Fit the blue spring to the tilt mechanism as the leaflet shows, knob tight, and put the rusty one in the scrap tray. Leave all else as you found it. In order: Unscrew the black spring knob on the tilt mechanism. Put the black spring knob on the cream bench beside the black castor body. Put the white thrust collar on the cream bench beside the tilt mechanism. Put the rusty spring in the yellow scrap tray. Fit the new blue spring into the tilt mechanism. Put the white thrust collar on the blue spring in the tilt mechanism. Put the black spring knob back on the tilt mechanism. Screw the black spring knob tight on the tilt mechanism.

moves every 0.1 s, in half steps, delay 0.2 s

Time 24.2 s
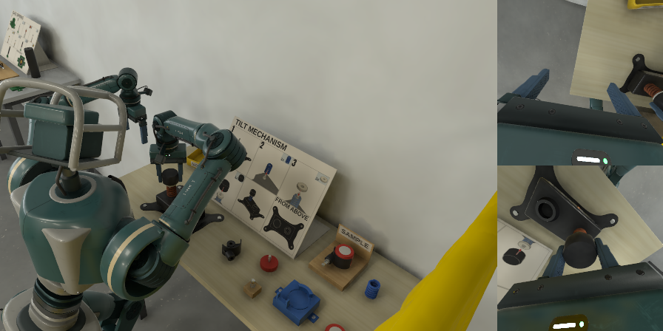C535 R441703510499600500406499467053e489637453 L403692559500600500570500429110e334663543

R497496497501384498500
R497496497500384500500
R496496499500384500500e509520504
R496496499500384500500
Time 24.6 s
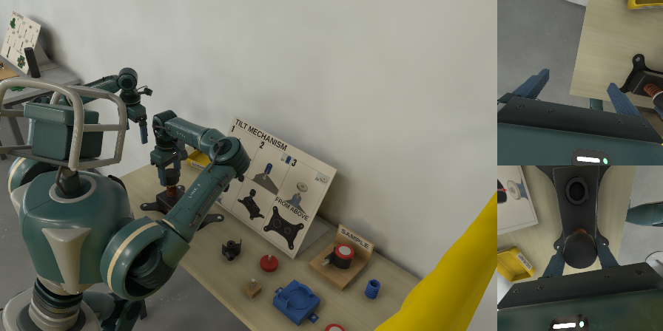C535 R441703510500600500452500412053e491641454 L403692559500600500570500429110e334663543

R496496499500384500500
R496496499500384500500
R496498499500386500500
R496498499500386500500e501508503
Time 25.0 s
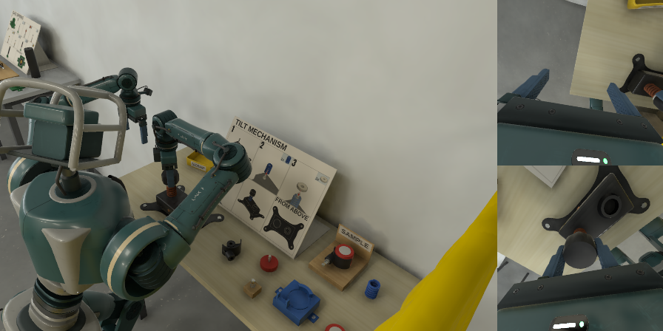C535 R441703510500600500542500409053e493648456 L403692559500600500570500429110e334663543

R496498499500384500500
R496498499500384500500
R496498499500390500500
R496498499500430500500
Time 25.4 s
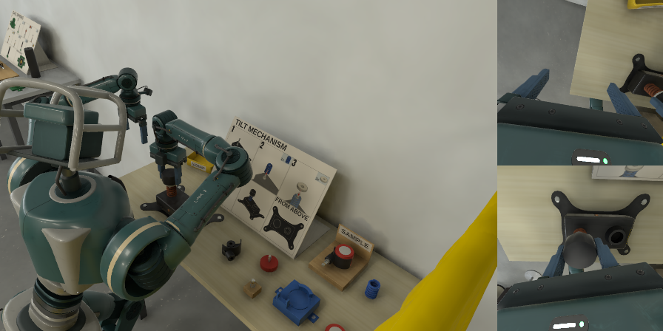C535 R441703510500600500595500469053e494651457 L403692559500600500570500429110e334663543

R496498499500472500500
hold
hold
R496498499500498500515
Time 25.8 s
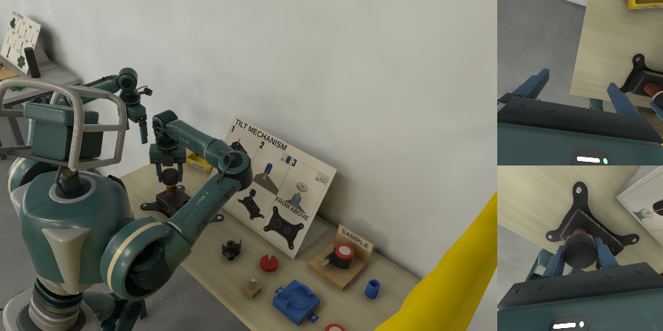C535 R441703510500600500599500510053e494653457 L403692559500600500570500429110e334663543

R496498499500498500510
R496498499
hold
R500500500500508500500
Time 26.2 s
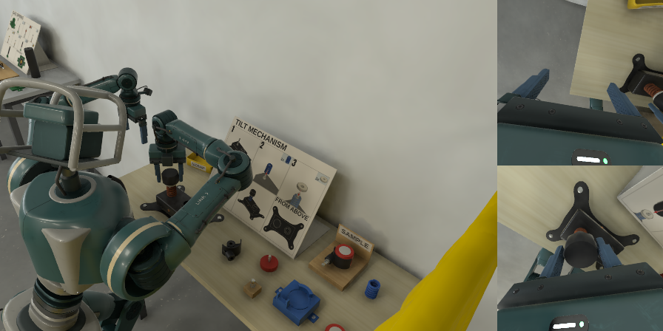C535 R440703510500600500599500511063e494653457 L402692559500600500570500429110e334663543

R500500500500546500500e497486497
R500500500500586500500
R500500500500608500500
R502502501500612500500
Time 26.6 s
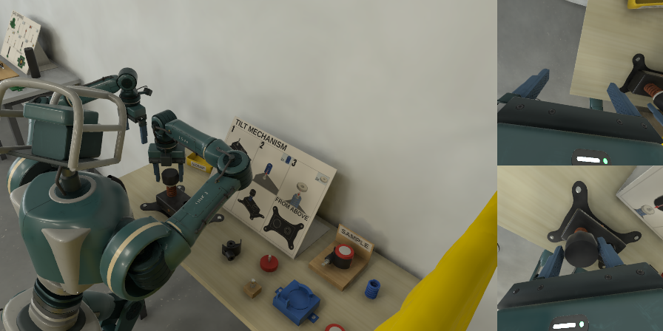C535 R440703510500600500600500498063e494651457 L403692559500600500570500429110e334663543

R500502500499612502500e494476493
R500502500500612500500
R500500500500612500500
R500500500500612500500
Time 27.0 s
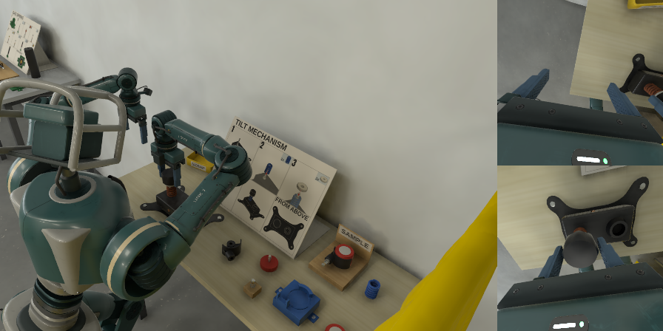C535 R440703510500600500560500420063e492646455 L403692559500600500570500429110e334663543

R502500501502612501500
R500500500502612501500e490470492
R500500500500614500500
R500500500500612500500
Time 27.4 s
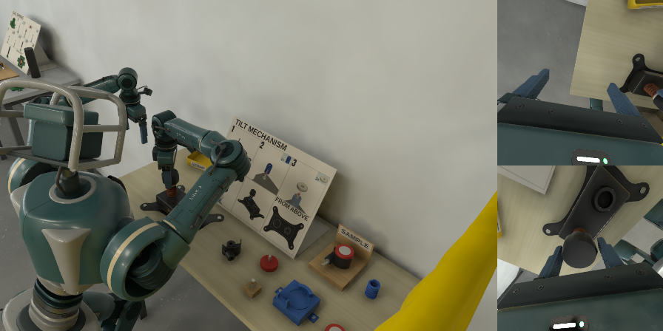C535 R440703510500600500494500400063e491642455 L403692559500600500570500429110e334663543

R500500500500612500500
R500500500500612500500e482470491
R500500500500612500500
R502498501500612500500
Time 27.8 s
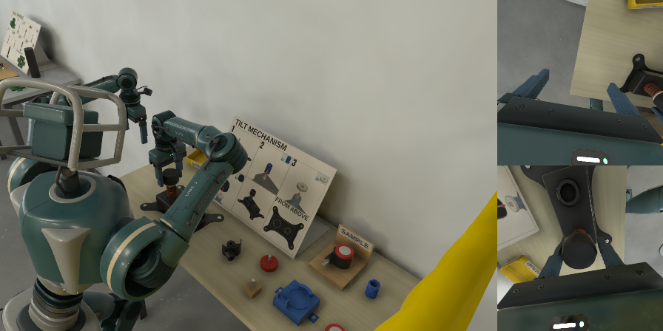C535 R440704510500600500416500445063e487635453 L403692559500600500570500429110e334663543

R502498501502612501500e476466489
R500500500502612501500
R498500499500610500500
R500500500500612500500
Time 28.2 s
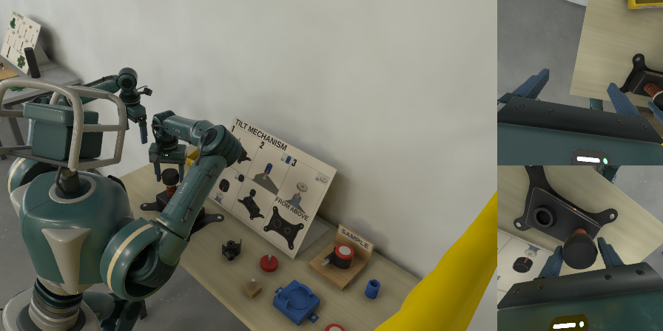C535 R441703510500600500403500524063e482628451 L403692559500600500570500429110e334663543

R502498501500612500500
R500500500500612500500e459468489
R500500500500612500500
R500500500500612500500 L500500500
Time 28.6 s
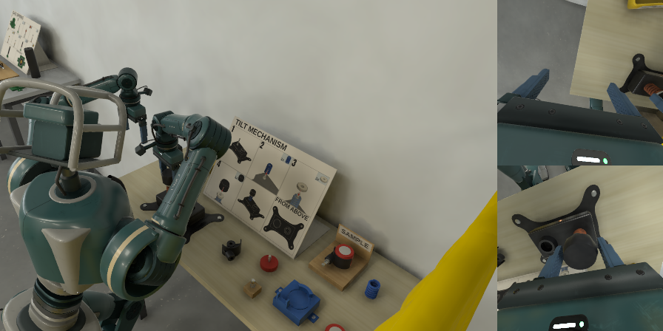C535 R440704510500600500451500587063e475622449 L403692559500600500570500429110e334663543

R502498501500612500500e468480494
R502498501500604500500e478488496
R500500500500566500500
R500500500500524500500
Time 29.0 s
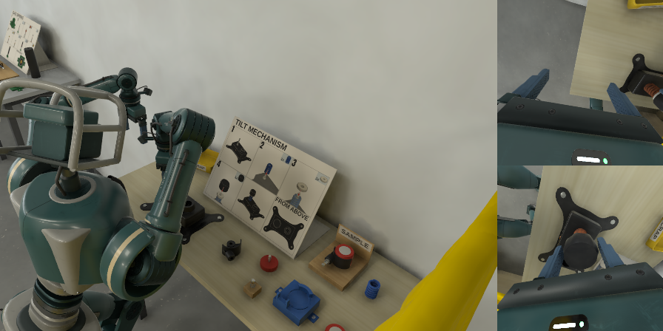C535 R440703510500600500530500595063e468617448 L403692559500600500570500429110e334663543

R500500500500504500500
R500500500500500500460
R500500500500500500460
R500500500500500500460
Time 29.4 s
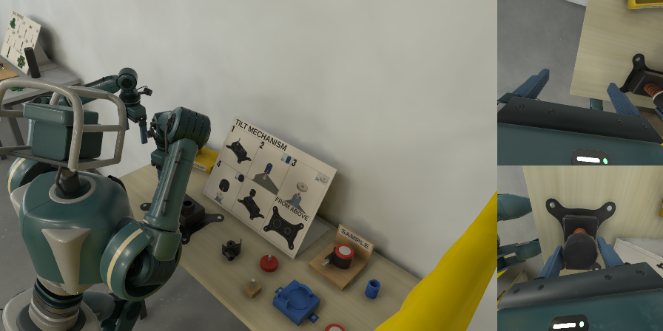C535 R440703510500600500548500587063e467617447 L403692559500600500570500429110e334663543

R501500498500500500490
R501500498500492500490
R501500498500452500490
R499500497500410500500
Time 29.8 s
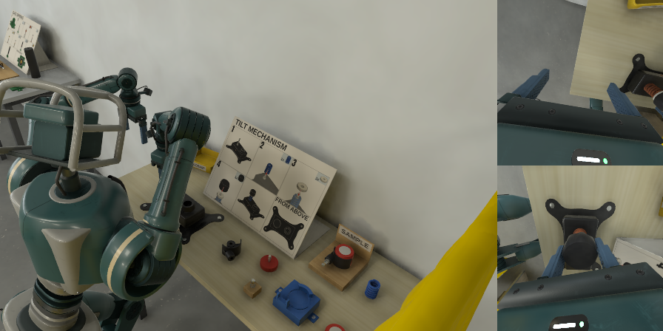C535 R440703510500600500548500588055e467617447 L403692559500600500570500429110e334663543

R499498497498390499500
R498498499498384499500
R498498499498384499500
R498498499498384499500
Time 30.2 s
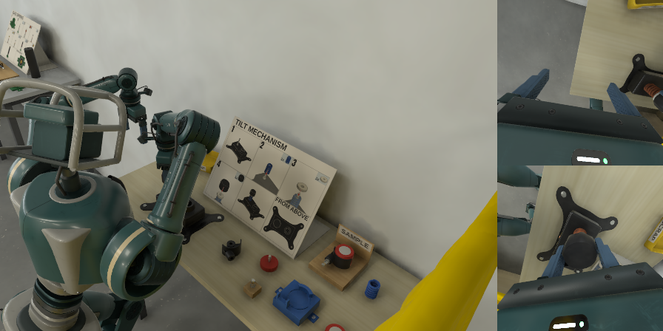C535 R440703510500600500487500599055e476622449 L403692559500600500570500429110e334663543

R498496499498384499500
R498496499498384499500
R498496499498386499500
R498496499498386499500e520528510
